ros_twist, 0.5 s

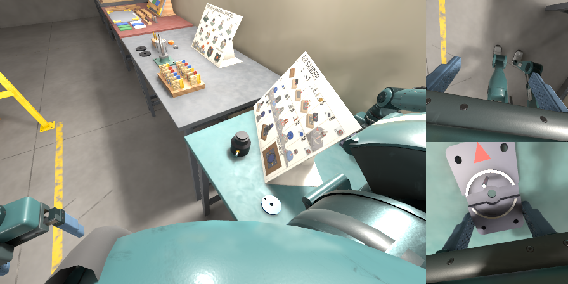R 209 -734 15, -2 0 -100, -100 -4 2, 75. L 318 201 154, -1 0 -100, 0 -100 0, 110. Base. Head -30 48. Camera 97 -39 526, 58 -33 -74, -50 -87 0

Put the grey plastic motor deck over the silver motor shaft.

right_twist: {linear: {x: 0.001, y: 0.000, z: 0.061}, angular: {x: 0.00, y: 0.00, z: 0.00}}
right_gripper: {position: 0.065}
left_twist: {linear: {x: 0.000, y: 0.000, z: 0.000}, angular: {x: 0.00, y: 0.00, z: 0.00}}
left_gripper: {position: 0.110}
cmd_vel: {linear: {x: 0.000, y: 0.000}, angular: {z: 0.000}}
head: {pan: 0.00, tilt: 0.00}
